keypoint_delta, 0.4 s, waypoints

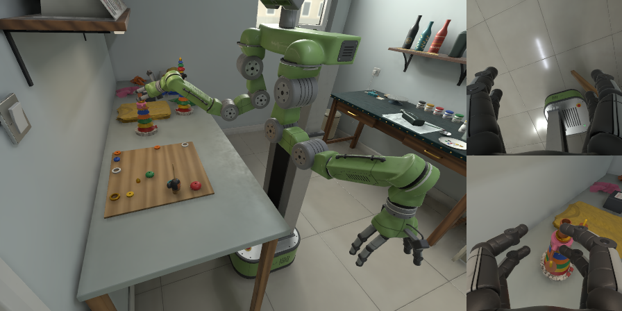R -473 407 1159, -82 42 38, 42 0 91, 44, tips 18 -30 146, 18 30 146, -18 30 146, -18 -30 146. L 434 540 345, 9 98 -17, -100 9 1, 126, tips 18 74 147, 18 -74 147, -18 -74 147, -18 74 147. Base. Camera 664, 2 56 83, 100 -4 0

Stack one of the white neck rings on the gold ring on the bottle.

R505544382499502433466501452t500499501i500501501m500501501r500499501 L500500500500500500500500500 B500500500
